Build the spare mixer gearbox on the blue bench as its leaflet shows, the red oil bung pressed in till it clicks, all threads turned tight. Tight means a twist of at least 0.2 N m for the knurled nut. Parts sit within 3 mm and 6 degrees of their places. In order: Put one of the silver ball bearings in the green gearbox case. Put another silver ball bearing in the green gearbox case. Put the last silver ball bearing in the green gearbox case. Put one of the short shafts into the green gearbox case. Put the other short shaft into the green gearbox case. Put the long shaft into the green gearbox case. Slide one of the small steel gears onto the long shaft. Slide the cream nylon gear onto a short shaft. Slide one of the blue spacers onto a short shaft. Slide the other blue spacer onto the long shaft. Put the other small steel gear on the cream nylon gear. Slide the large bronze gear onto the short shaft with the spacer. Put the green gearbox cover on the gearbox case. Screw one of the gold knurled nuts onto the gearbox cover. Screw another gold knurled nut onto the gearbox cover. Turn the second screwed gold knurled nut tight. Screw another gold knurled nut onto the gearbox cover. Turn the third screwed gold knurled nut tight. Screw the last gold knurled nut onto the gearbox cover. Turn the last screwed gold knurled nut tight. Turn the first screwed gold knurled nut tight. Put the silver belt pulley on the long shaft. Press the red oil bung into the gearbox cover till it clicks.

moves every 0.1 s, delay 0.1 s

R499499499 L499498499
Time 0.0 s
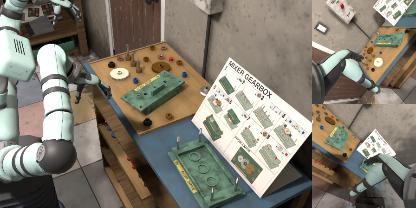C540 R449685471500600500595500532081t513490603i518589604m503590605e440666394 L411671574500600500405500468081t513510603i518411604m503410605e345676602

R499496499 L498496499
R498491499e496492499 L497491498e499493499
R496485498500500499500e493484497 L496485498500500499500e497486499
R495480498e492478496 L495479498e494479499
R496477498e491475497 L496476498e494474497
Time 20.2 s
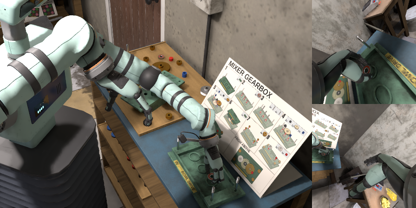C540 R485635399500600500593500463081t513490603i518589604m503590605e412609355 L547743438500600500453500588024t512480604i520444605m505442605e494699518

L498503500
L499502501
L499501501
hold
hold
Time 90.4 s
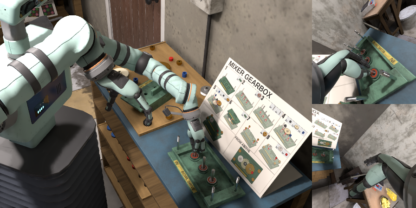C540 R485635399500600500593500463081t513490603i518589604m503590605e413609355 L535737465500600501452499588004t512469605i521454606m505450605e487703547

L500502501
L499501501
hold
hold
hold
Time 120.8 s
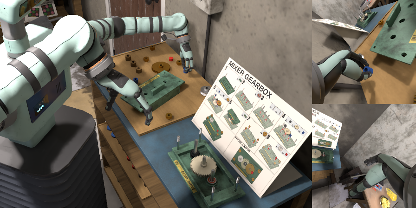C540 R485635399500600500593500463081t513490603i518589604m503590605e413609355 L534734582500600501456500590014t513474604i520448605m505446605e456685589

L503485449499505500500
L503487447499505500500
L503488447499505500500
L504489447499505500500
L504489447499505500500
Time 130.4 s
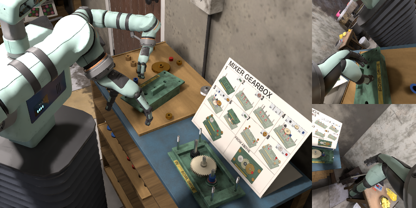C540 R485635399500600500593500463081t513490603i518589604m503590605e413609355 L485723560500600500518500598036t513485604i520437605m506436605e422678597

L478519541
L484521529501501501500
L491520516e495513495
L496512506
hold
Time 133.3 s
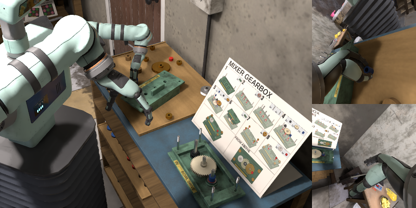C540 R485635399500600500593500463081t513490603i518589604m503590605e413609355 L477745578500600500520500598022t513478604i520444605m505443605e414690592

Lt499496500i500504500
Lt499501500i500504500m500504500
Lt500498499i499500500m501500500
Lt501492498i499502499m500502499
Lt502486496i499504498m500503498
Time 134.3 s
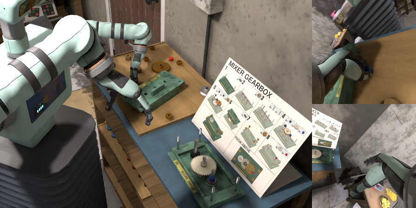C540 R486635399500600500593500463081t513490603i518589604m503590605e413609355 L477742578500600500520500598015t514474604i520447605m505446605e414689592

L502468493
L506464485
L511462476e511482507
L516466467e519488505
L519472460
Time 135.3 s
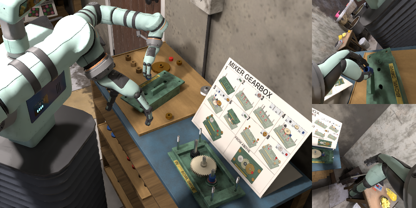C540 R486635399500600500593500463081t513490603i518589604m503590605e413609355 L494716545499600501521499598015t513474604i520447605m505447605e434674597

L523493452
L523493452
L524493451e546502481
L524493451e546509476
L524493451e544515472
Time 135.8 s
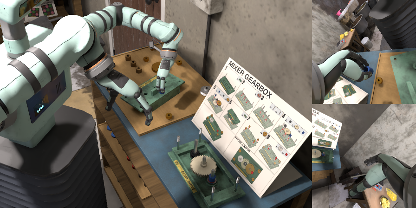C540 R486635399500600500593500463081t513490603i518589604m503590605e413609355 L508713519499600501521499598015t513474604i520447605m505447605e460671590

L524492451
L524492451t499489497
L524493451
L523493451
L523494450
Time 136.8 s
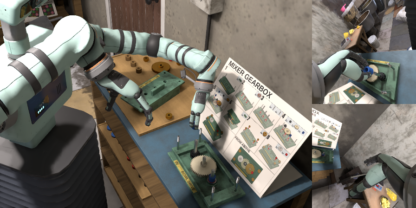C540 R486635399500600500593500463081t513490603i518589604m503590605e413609355 L534711468499600501521500598015t512475604i520448605m505447605e498682547

L502509493
hold
Lt501493498i499503499m501504498
hold
L499500500
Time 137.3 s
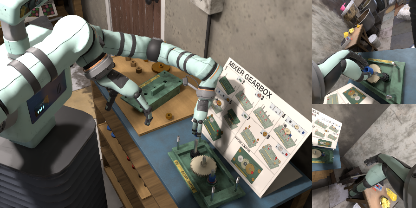C540 R485635399500600500593500463081t513490603i518589604m503590605e412609355 L536715465500600500520500598016t512475604i520447605m505446605e499684543

L499505501m500504499
L498510502
L498510501
L498508501
L499506500
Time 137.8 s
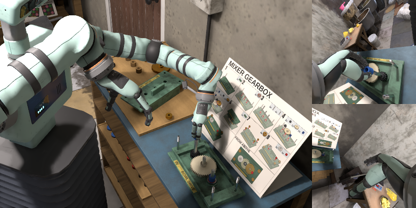C540 R485635399500600500593500463081t513490603i518589604m503590605e413609355 L536719465500600500520500598016t512475604i520447605m506446605e498686543

L499505500
L498504500
L498504500
L499502500
hold
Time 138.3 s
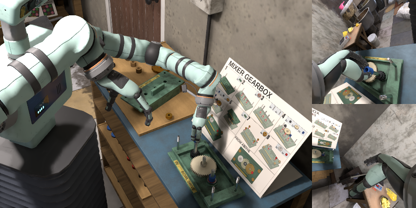C540 R485635399500600500593500463081t513490603i518589604m503590605e413609355 L535723465500600500520500598016t512475604i520447605m506446605e497688543

hold
L499504500
L499511500
L499517501
L499520501
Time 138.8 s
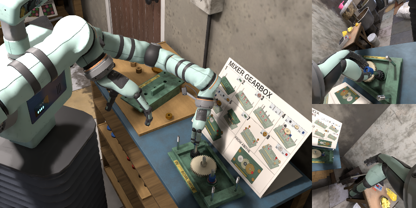C540 R485635399500600500593500463081t513490603i518589604m503590605e413609355 L536726465500600500520500598016t512475604i520447605m506446605e496690543

L498518500
L499514500
L499510500
L499506500
L499502500
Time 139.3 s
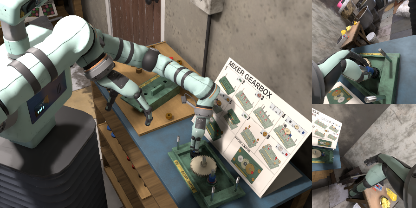C540 R485635399500600500593500463081t513490603i518589604m503590605e413609355 L535735465500600500521500598016t512475604i520447605m506446605e494694541

Le498503496
hold
Lt502492498
hold
hold
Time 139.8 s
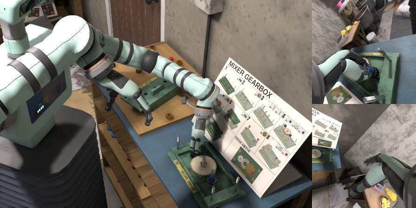C540 R485635399500600500593500463081t513490603i518589604m503590605e412609355 L535736465500600500520500598016t513475604i520447605m506447605e494695541

Lt500496499i500502499m500502499
L499497501t499500500i500501500m500499500
Lt499501500i500499500
L499498500t499502500i500498500m500498500
Lt500502500i500497500m500498500
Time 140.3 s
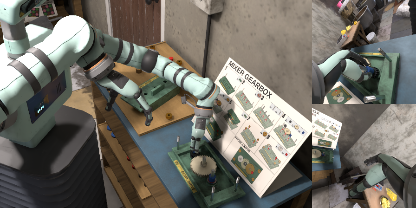C540 R485635399500600500593500463081t513490603i518589604m503590605e412609355 L536736466500600500520500598019t513477604i520446605m506445605e494695541

L499497500t500503500i500497500m500497500
L498489500t500507500i500492500m500492500
L498479500
L499472500
L499468502
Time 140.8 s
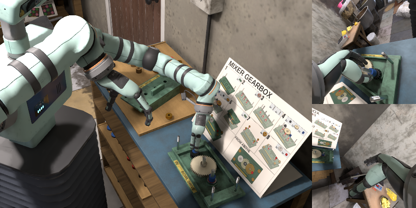C540 R485635399500600500593500463081t513490603i518589604m503590605e412609355 L535730465500600500520500598033t513483604i520438605m506437605e495693542

L494465510500498500500
L488464519500496500500t500501500
L481472532500494500500
L476483542500494501500
L474491546500494501500
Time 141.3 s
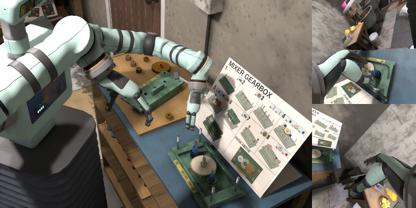C540 R486635399500600500593500463081t513490603i518589604m503590605e412609355 L529713476501600500513499599036t513485604i520437605m506436605e494684554

L474496547500494501500
L474499548500494501500e465489545
L473501547500495501500
L473503547500495501500
L473502547500495501500
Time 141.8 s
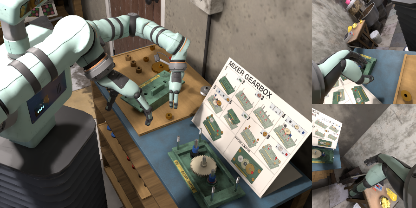C540 R486635399500600500593500463081t513490603i518589604m503590605e413609355 L515712502501600500502500600036t513485604i520437605m506436605e475677580

L473502547501495501500e453481530
L473502546501495501500e451491524
L473503546501495501500e449500519
L473503547501496501500e448507514
L473503547501496501500
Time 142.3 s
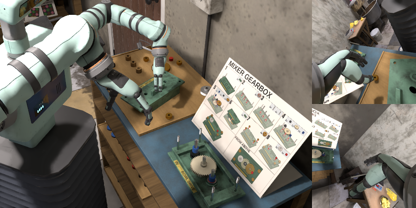C540 R485635399500600500593500463081t513490603i518589604m503590605e413609355 L501714527501600499492501600036t513485604i520437605m506436605e447671595

L473503547501495501500
L472503547501495500500
L471504546501496500500
L470505546502496501500
L470504546502496501500
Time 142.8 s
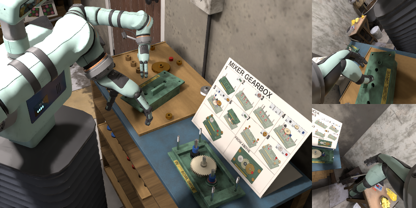C540 R485635399500600500593500463081t513490603i518589604m503590605e413609355 L486717553501600499484501599036t513485604i520437605m506436605e418676597

L470504545501496501500e461509489
L469505545501496501500e464514486
L469506545501497501500e470513486
L469506545501497501500e473506488
L469507544501496500500e477500490
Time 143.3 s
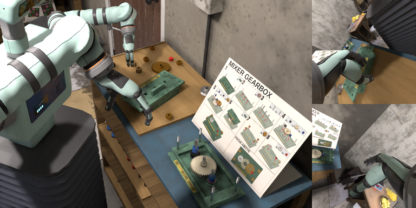C540 R485635399500600500593500463081t513490603i518589604m503590605e413609355 L469720578501600500477501597036t513485604i520437605m506436605e397681591

L468507544501497501500e482501491
L468508544501497501500e488505492
L469510543501497501500e491503494
L470514541501497501500e495503496
L472517537
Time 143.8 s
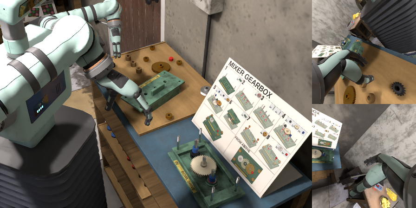C540 R485635399500600500593500463081t513490603i518589604m503590605e413609355 L453725601500600500472501596036t513485604i520437605m506436605e389682586

L480519527501498500500
L488518515
L493511507
hold
hold
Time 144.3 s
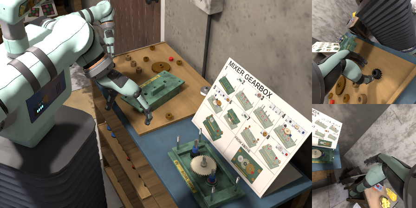C540 R485635399500600500593500463081t513490603i518589604m503590605e413609355 L445734612501600500469501595036t513485604i520437605m506436605e389686585

hold
L500509498
L501520498
L501521499
L501517499
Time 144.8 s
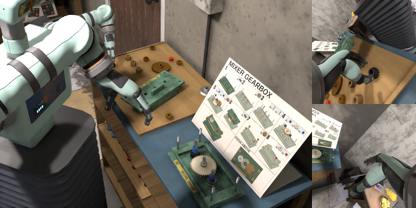C540 R485635399500600500593500463081t513490603i518589604m503590605e413609355 L445740611500600500469500595036t513485604i520437605m506436605e390689584

L500511499
L499506499
hold
hold
hold
Lt500495500i500504500m500504500
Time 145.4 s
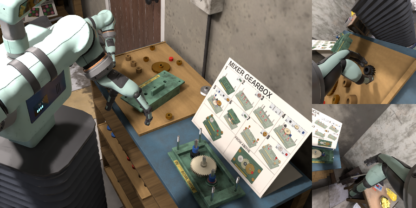C540 R485635399500600500593500463081t513490603i518589604m503590605e413609355 L446745611500600500469500595036t513485604i520437605m506436605e392693583

hold
Li500504500m500504500
Lt500496500i500504500m500504500
Li500504500m500504500
Lt500496500i500504500m500504500
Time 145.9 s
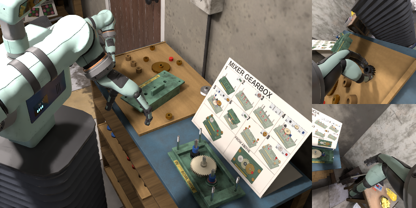C540 R485635399500600500593500463081t513490603i518589604m503590605e413609355 L446745611500600500469500595025t513479604i520442605m506442605e392693583

Lt500496500i500504500m500504500
Lt500496500i500504500m500504500
Lt500501500i500504500m500500501
Lt500497499i500501499m500501499
Lt501491497i499502499m500504498
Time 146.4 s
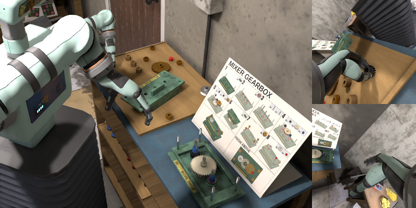C540 R485635399500600500593500463081t513490603i518589604m503590605e413609355 L446745611500600500469500595019t513478605i520447605m506445606e392693583

Lt501486496i499504498m499505497
L500494499t501488497
L500485498i499506498m500505498
L502478493
L507475486500499500500t500489497m500506499e493491501
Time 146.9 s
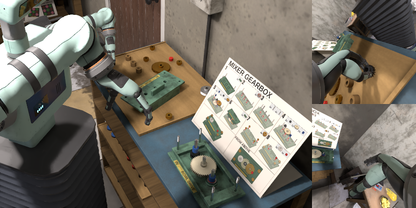C540 R485635399500600500593500463081t513490603i518589604m503590605e413609355 L446741611500600500469500595016t513475604i520446605m505446604e391691583

L512475477t501487496m500506498
L518477467500499500500
L523481459500498500500
L526485454
L527488453499499500500e506509499
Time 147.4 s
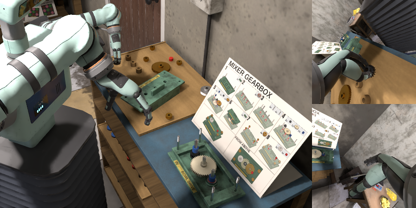C540 R485635399500600500593500463081t513490603i518589604m503590605e413609355 L456730594499600502467498594016t513475604i520446605m506446605e388688583

L528490452
L528491452499498499500
L527491452
L527491452499498499500
L528491452e528512505
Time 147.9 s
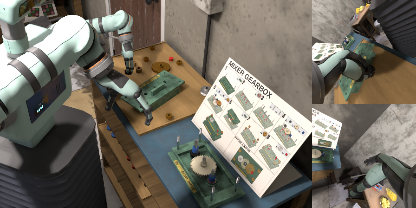C540 R485635399500600500593500463081t513490603i518589604m503590605e413609355 L471725568499600502465498593016t513475604i520446605m506446605e394692584

L527491452499499499500e533512505
L527491452499499499500e537510506
L528491452499498499500e542508506
L528491453e547506504
L527490452499499499500e551505501
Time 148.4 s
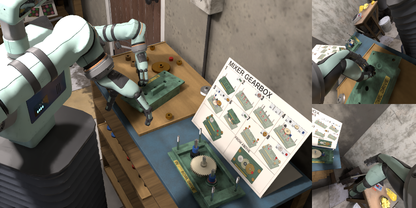C540 R485635399500600500593500463081t513490603i518589604m503590605e413609355 L487722542499600501462498592016t513475604i520446605m506446605e413697588

L527490452499498499500e554503497
L527490452e556501494
L527491453499498499500e557500489
L527491453e556500484
L527490452499499499500e556500478
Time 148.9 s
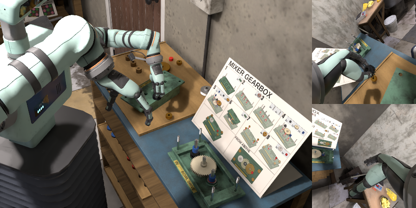C540 R486635399500600500593500463081t513490603i518589604m503590605e413609355 L503718516499600501459499591016t513475604i520446605m506446605e444697587

L527490452499498499500e554501472
L527490452e550502467
L528490452499499499500e547502462
L528490452499498499500e543502459
L527491453e538502456
